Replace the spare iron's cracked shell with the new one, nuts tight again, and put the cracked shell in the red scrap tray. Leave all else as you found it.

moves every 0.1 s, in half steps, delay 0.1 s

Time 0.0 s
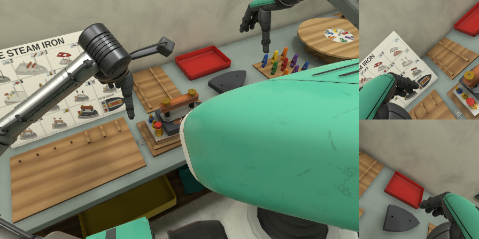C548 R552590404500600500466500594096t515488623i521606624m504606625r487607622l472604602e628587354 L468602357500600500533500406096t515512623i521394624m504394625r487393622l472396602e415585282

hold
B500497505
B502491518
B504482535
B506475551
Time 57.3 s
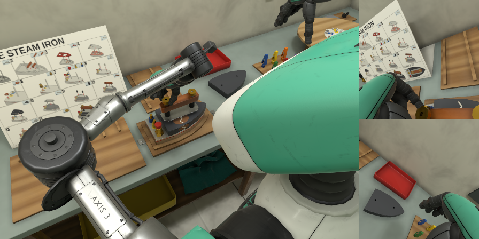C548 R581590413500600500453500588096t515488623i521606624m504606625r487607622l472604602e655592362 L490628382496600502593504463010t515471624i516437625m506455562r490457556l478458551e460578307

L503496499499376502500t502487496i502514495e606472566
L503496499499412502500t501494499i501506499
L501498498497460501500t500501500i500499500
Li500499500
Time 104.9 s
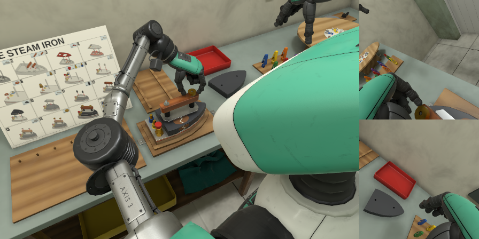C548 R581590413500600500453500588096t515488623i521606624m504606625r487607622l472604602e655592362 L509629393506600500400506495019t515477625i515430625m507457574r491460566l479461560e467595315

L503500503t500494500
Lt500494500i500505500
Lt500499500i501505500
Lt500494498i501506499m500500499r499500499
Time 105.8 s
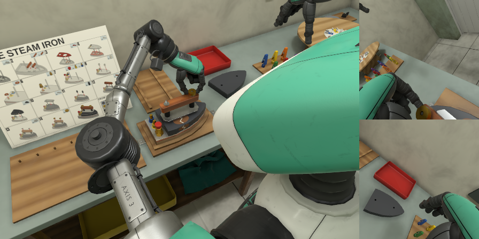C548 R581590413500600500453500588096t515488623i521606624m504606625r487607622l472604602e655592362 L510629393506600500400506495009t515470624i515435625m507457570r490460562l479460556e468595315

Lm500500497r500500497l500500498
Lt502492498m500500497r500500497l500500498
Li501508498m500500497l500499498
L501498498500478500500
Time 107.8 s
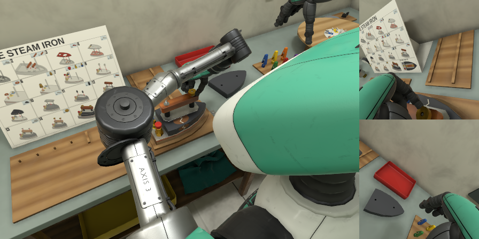C548 R581590413500600500453500588096t515488623i521606624m504606625r487607622l472604602e655592362 L510629393495600501598505483010t515471624i515437625m507455562r490457556l478458551e483581321

L501498498499466502500t501500500i500499500
L499498497t501502500i500499500
Lt501502500i500499500
Lt501502500i500498500
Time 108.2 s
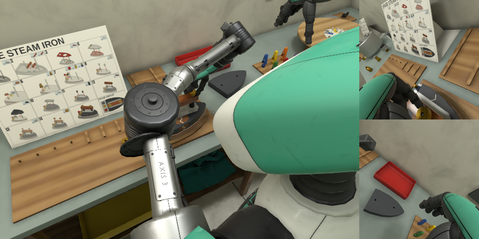C548 R581590413500600500453500588096t515488623i521606624m504606625r487607622l472604602e655592362 L510628393494600501600506497014t515473624i515435625m507455562r490457556l478458551e488581322

Lt501504500i500496500m500500501r500500501l500500501
Li500496500m500501505r500500503l501502503
Li500497500m500502507r500501503l500501503
Lt500501500i500498500m500502508r500502506l501502505
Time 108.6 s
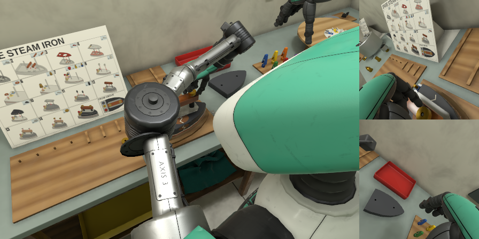C548 R581590413500600500453500588096t515488623i521606624m504606625r487607622l472604602e655592362 L510628393494600500600506497018t515477624i515431625m507456567r490458558l478459553e488581323

L500500500498504499500m499500506r500501504l500501503
L500500500500542500500m499500504r500500504
L498498499500590500500r500500502l500500502
L497496497500616500500m500500502r500500502e389480447
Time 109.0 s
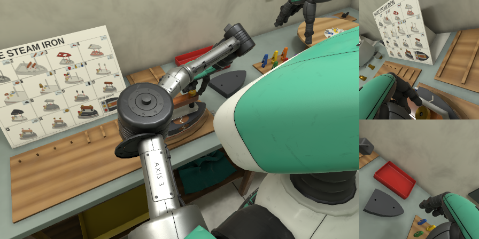C548 R581590413500600500453500588096t515488623i521606624m504606625r487607622l472604602e655592362 L510628393495600502590506458019t515477624i515429625m506457573r490459564l478460557e480580319

L497498497500622500500r500500502
L499498497500624500500r500500502l500500502e395500430
L500498500501624498500r500501501
L500498500501618498500r500501501l501500501
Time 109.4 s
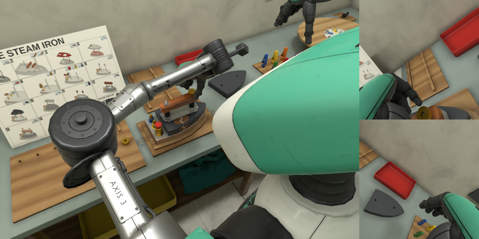C548 R581590413500600500453500588096t515488623i521606624m504606625r487607622l472604602e655591362 L510628393497600504536505407019t515477624i515429625m506457574r490459566l478461559e459580306

L498502499501612498500e442530448
L497500501501604498500
L497500503501598498500
L499500502501596498500
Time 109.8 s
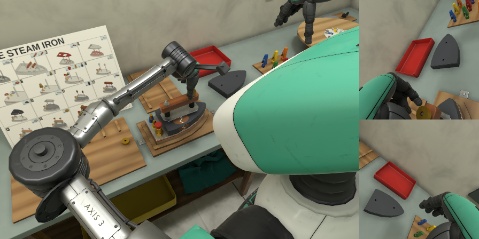C548 R581590413500600500453500588096t515488623i521606624m504606625r487607622l472604602e655591362 L510628393500600505462504407019t515477624i515429625m506457574r490460566l479460559e451587299

L497500501501596498500e511548518
L499500502499598497500e530536536
L501500503499602497500t500495500i500505500
L501500503499608497500i500510500
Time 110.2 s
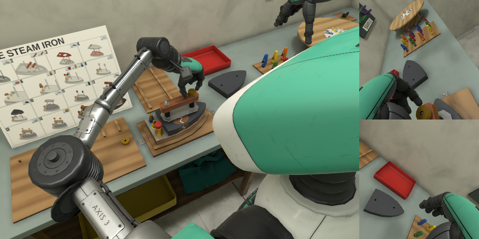C548 R581590413500600500453500588096t515488623i521606624m504606625r487607622l472604602e655592362 L510628393504600503412505453018t515476624i515430625m506457574r490460566l479460559e456595306

L502502501499594497500t500495500i500504500
L504500499501554498500t500496500i500499500
L501500498500518500500t499500500i500501500
L499498497t500494498i501508498m500500499r500500499
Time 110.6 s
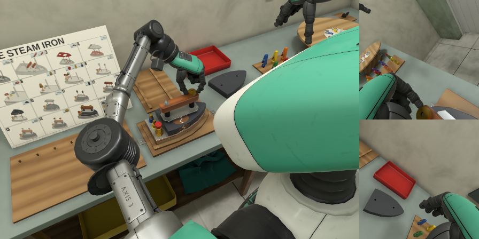C548 R581590413500600500453500588096t515488623i521606624m504606625r487607622l472604602e655592362 L510628393506600501400506495013t515473625i515433626m506457574r490460566l479460559e468596315

Lt501488496i502515496m500500497r500500497l500500497
Lt502483495i503519494
L500498500499468502500m500500497r500500497e462496474
L498498499501424503500i502516495m500500497r500500497l501500498
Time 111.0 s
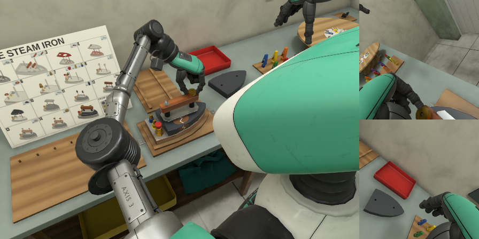C548 R581590413500600500453500588096t515488623i521606624m504606625r487607622l472604602e655592362 L510628393505600501402505480009t515471624i516437625m506457571r490460563l479460557e465595313

L497498497502400501500m500500497l501499498
L497498497503396499500m500500497r500500497l501499498e434470435
L498498499501400498500m500500497r500500497l500500498
L498496499501402498500
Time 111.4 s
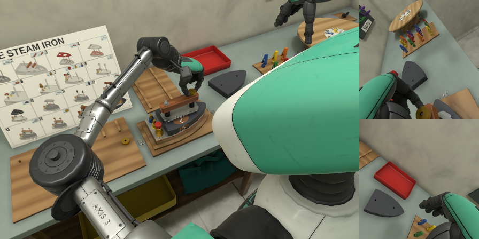C548 R581590413500600500453500588096t515488623i521606624m504606625r487607622l472604602e655591362 L510628393503600504433504426009t515470624i515437625m506456567r490460560l479460554e452590301

L499498497503404499500m500500497r500499497l500500498
L501498498502402501500e509462503
L499498497500396500500e523490525
L500496500500388500500m500499498r499499499l500499499
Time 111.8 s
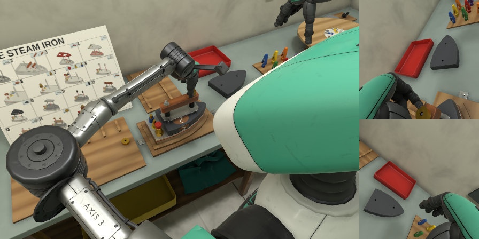C548 R581590413500600500453500588096t515488623i521606624m504606625r487607622l472604602e655592362 L510629393500600505496505400009t515470624i515436625m506456565r491459557l479460552e453583301

L500496500501382503500
L501496498501378503500
L500498500499376502500r500498499l500499499e602484571
L500498500497376501500e614486567
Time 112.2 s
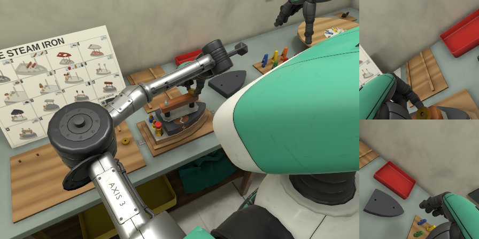C548 R581590413500600500453500588096t515488623i521606624m504606625r487607622l472604602e655592362 L510628393497600504573505431010t516471624i515437625m506455563r490458556l478458551e468579313

L500498500497376501500
L503498499499390504500t501490497i502510497e613514547
L503498499499434504500t500497499i500502499r500501500
L501498498499476502500t501500500i500499500
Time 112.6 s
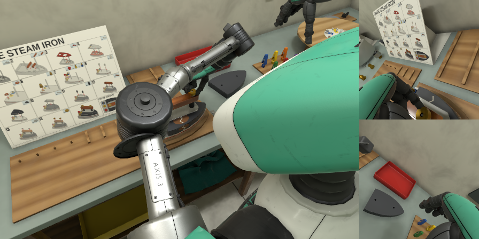C548 R581590413500600500453500588096t515488623i521606624m504606625r487607622l472604602e655592362 L510628393494600500600506496010t514471624i516436625m507455563r490457556l478458551e488581322

Lt501501500i500499500
L501498498498500499500t501502500i500498500
Lt501502500i500498500
Lt501504500i500495500m500501503r500501502l500502502
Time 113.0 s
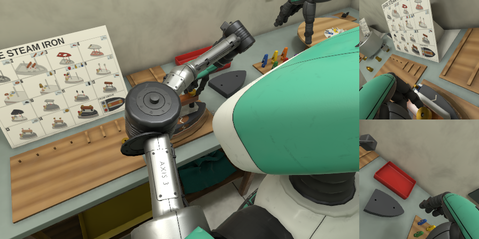C548 R581590413500600500453500588096t515488623i521606624m504606625r487607622l472604602e655592362 L510628393494600500600506498014t515474624i515434625m506455563r490458556l478458551e489581323

Lt500503500m500500506r500501503l500501502
Lm500502507r500501507l501502505
Lm500500506r500501506l501501503
L501500498500514500500m500500505
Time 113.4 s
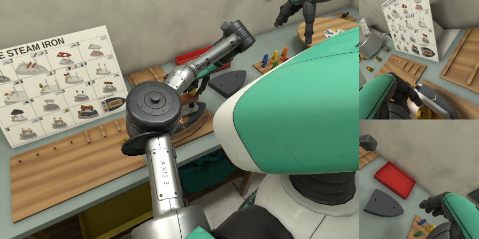C548 R581590413500600500453500588096t515488623i521606624m504606625r487607622l472604602e655592362 L510628393494600499600506498018t515477624i516430625m507457570r490459562l479460555e489581323

L498500499500558500500m500500502r500500502l501501503
L498498499502600501500m500500502r500500502e404474458
L495498496502620501500m500500502r500500502
L497498497500622500500r500500502l500500502
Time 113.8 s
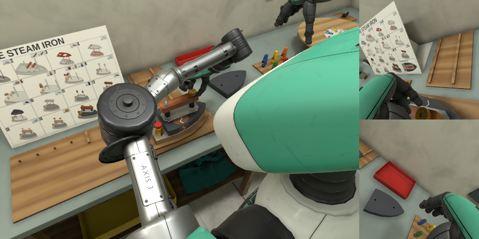C548 R581590413500600500453500588096t515488623i521606624m504606625r487607622l472604602e655592362 L509628393495600503575506434019t515477624i516430625m507457574r490460565l479461558e473577315

L499498497499624497500e397510431
L500498500501622498500
L500498500501616498500
L500500500501610498500e450528455
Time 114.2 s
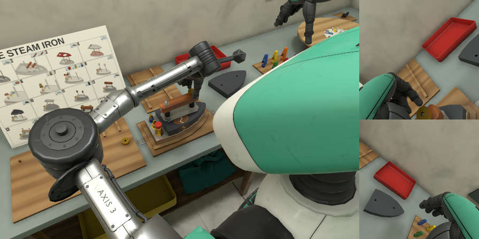C548 R581590413500600500453500588096t515488623i521606624m504606625r487607622l472604602e655592362 L510628392499600504501504400019t515477624i516430625m507457574r490460566l479461559e455582303

L497498501501604498500
L497498503503598499500
L499500504501596498500
L499500504501596498500e517546525
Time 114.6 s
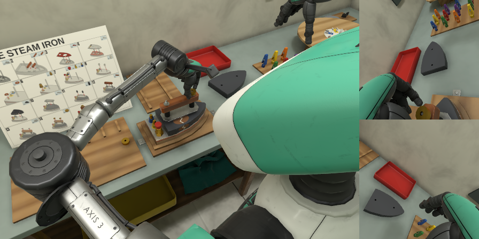C548 R581590413500600500453500588096t515488623i521606624m504606625r487607622l472604602e655592362 L510628393502600504436504423019t515477624i516430625m507457574r490460566l479461559e451590300

L499500502499598497500t500499500i500502500
L499500502501602498500t500493500i500505500
L502500501501608498500t500491500e583512573
L504500499501584498500t500496500i500505500
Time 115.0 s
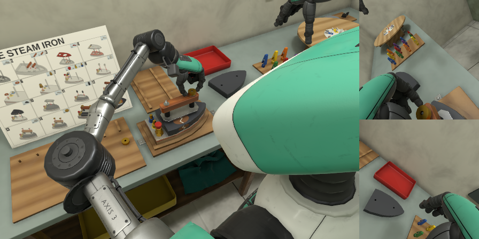C548 R581590413500600500453500588096t515488623i521606624m504606625r487607622l472604602e655592362 L510628393505600502403505476012t515472624i516433626m507457574r490460566l479461559e462596311

L504498499498542499500t500496500i500501500
Lt500495499i500505499m500500499
L501500498500502500500t501488497i501510497m500500497r500500497l500499498
L501500498t501483494i502517494l501500497
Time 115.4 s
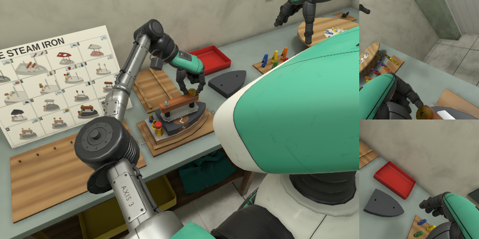C548 R581590413500600500453500588096t515488623i521606624m504606625r487607622l472604602e655592362 L510628393506600501400506495010t515471624i515436625m507457572r490460565l479461558e468595315

Lm500500497r500500497
L500498500499472502500t502485496i502514496m500500497r500500497l501500498
L498498499499428502500t501490498i501508498m500500497r500500497l500500498e429498448
L496498499501400503500t501491498i501506499m500500497l500500498
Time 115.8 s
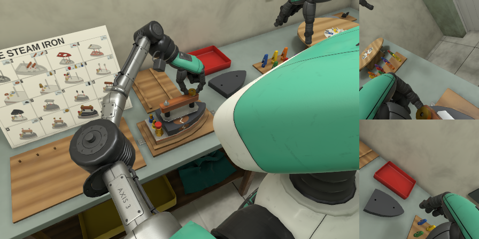C548 R581590413500600500453500588096t515488623i521606624m504606625r487607622l472604602e655592362 L510628393505600501404505473010t515471624i515436625m507456569r490460562l479461556e461595310

L499498497502396501500i501507498m500500497r500500497l500500498
L500498500503400499500t501490497i502511497m500500497l500499498e453452446
L500498500501404498500t501488497i502513496m500500497r500499497l500499498
L501496498501408498500t501486496i502514496m500500497l500499498
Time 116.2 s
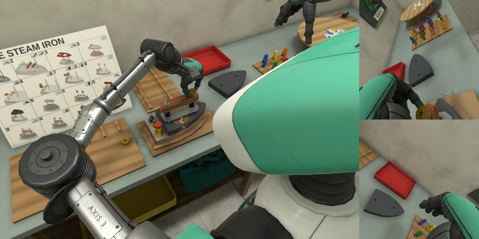C548 R581590413500600500453500588096t515488623i521606624m504606625r487607622l472604602e655592362 L510628393502600504452505412010t515471624i516436625m507456565r491459558l479460553e451586299

L501498498501406498500t501484495i502516495m500499498e507460498
L501498498500398500500t502483495i502517495m500499498r499499499l500499499e522488522
L500496500500390500500r499499499
L500496500502382501500l500499499
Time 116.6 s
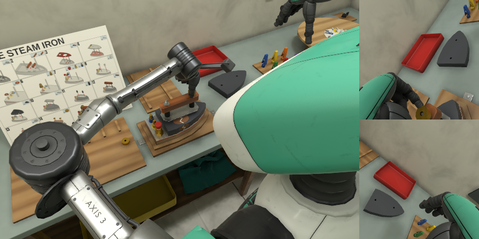C548 R581590413500600500453500588096t515488623i521606624m504606625r487607622l472604602e655592362 L510628393500600505512505401009t515470624i515436625m507455563r490458557l478459551e455581302

L500496500499378502500r500499499
L500498500499376502500
L500498500497376501500e611496570
L502498501497374501500e624500564
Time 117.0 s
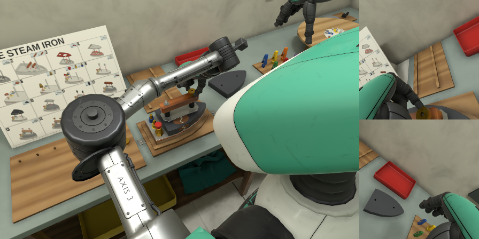C548 R581590413500600500453500588096t515488623i521606624m504606625r487607622l472604602e655592362 L510628393496600503583505445010t516471624i515437625m507455563r490458556l478458551e472578316

L502498501497382501500t501486496i502512496
L503498499497424501500t501495499i501504499
L501498496497470501500t501500500i500499500
Lt502501500i500499500
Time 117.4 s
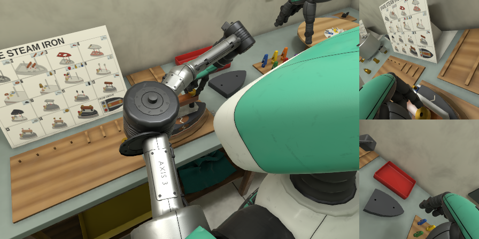C548 R581590413500600500453500588096t515488623i521606624m504606625r487607622l472604602e655592362 L510628393494600500600506497012t514473625i515435626m507455563r490458556l478458551e488581322

Lt502502500i500498500
Lt501502500i500498500
Lt501504500i500495500m500500502r500501502l500501501
Lt500503500m500501506r500503503
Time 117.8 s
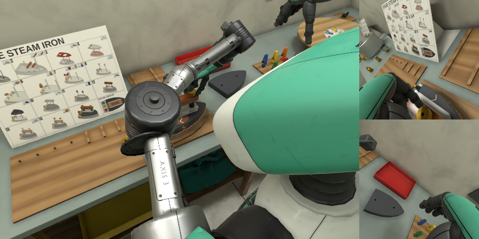C548 R581590413500600500453500588096t515488623i521606624m504606625r487607622l472604602e655592362 L510628393494600500600506497016t516475625i515433626m507455563r490458556l478458551e489581322

Lr500501506l501502505
Lt499500500m499500506r500501504l501501504
L500500500500508500500m499500506r500500503
L500500500500548500500r500500502l501502503e452480479
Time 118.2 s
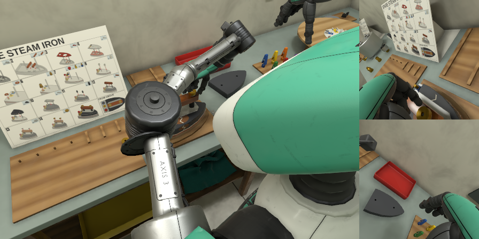C548 R581590413500600500453500588096t515488623i521606624m504606625r487607622l472604602e655592362 L510628393494600500600506495019t515477625i515429626m506456571r490460562l479460555e488580322

L498500499500592500500m500500502r500500502l500501503
L495498496500616500500m500500502r500500502
L497496497501622498500m500500501r500500502e386490433
L498498499501624498500r500500502l500500501
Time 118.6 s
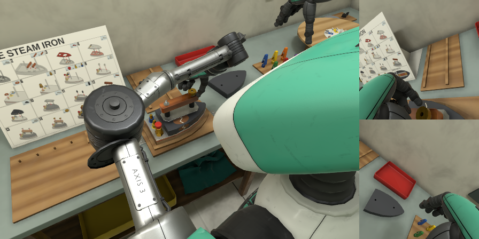C548 R581590413500600500453500588096t515488623i521606624m504606625r487607622l472604602e655592362 L509628393496600503571505430019t515477625i515429626m506457574r490460564l479461558e468577313

L500498500500622500500l500500501e406516429
L500500500500618500500
L498498499501612498500e442530448
L497498501501604496500
